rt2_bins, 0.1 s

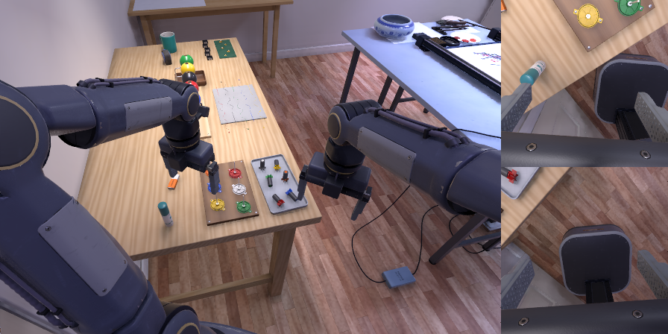R 444 42 222, 0 0 -100, 0 -100 0, 110. L 376 352 215, 0 0 -100, 0 -100 0, 110. Camera 44 37 723, 62 30 -73, 44 -90 0

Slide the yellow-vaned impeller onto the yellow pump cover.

0 128 128 128 128 128 128 93 128 128 128 128 128 128 93
